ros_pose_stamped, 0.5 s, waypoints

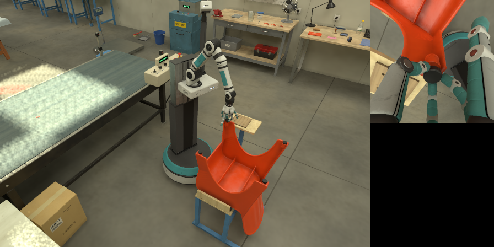R 460 62 498, 0 0 -100, -100 2 0, 30, tips 0 -20 146, 95 -31 143, 14 19 147, -14 20 146, -90 -29 145. Base. Camera 1657 -1266 1840, -63 46 -62, 59 81 0
pose: {position: {x: 0.4600, y: 0.0620, z: 0.4981}, orientation: {x: 0.700, y: -0.714, z: 0.000, w: 0.001}}
gripper: {position: 0.0295}
thumb: {thumb_x: 0.0000, thumb_y: -0.0202, thumb_z: 0.1462}
index: {index_x: 0.0952, index_y: -0.0307, index_z: 0.1431}
middle: {middle_x: 0.0137, middle_y: 0.0194, middle_z: 0.1465}
ring: {ring_x: -0.0141, ring_y: 0.0198, ring_z: 0.1460}
little: {little_x: -0.0895, little_y: -0.0287, little_z: 0.1450}
base: {forward: 0.0000, left: 0.0000, turn_left: 0.000}

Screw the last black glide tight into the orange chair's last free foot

pose: {position: {x: 0.4596, y: 0.0639, z: 0.4900}, orientation: {x: 0.700, y: -0.714, z: 0.000, w: 0.001}}
gripper: {position: 0.0143}
thumb: {thumb_x: 0.0000, thumb_y: -0.0083, thumb_z: 0.1401}
index: {index_x: 0.0999, index_y: -0.0321, index_z: 0.1397}
middle: {middle_x: 0.0068, middle_y: 0.0093, middle_z: 0.1409}
ring: {ring_x: -0.0092, ring_y: 0.0111, ring_z: 0.1416}
little: {little_x: -0.0895, little_y: -0.0285, little_z: 0.1451}
base: {forward: 0.0001, left: -0.0001, turn_left: 0.000}
